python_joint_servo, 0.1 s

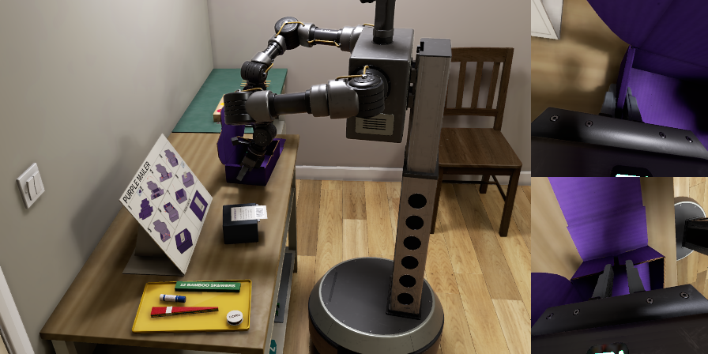R joints 94 16 -117 90 -65 8 72, 514 -149 76, -8 0 -100, -100 -4 8, 23. L joints 84 8 -117 101 -67 -40 6, 529 86 34, 49 2 -87, 4 -100 0, 12. Torso joints 744. Base. Camera -66 1679 1015, 26 -82 -50, -96 -27 -5
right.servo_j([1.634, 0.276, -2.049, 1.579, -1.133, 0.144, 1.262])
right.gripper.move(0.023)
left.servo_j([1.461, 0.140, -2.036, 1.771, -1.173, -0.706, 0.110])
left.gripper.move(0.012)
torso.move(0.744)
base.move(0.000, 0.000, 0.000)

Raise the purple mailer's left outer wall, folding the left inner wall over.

right.servo_j([1.613, 0.271, -2.063, 1.550, -1.123, 0.143, 1.240])
right.gripper.move(0.025)
left.servo_j([1.438, 0.150, -2.052, 1.740, -1.116, -0.732, 0.045])
left.gripper.move(0.007)
torso.move(0.742)
base.move(0.000, 0.000, 0.001)
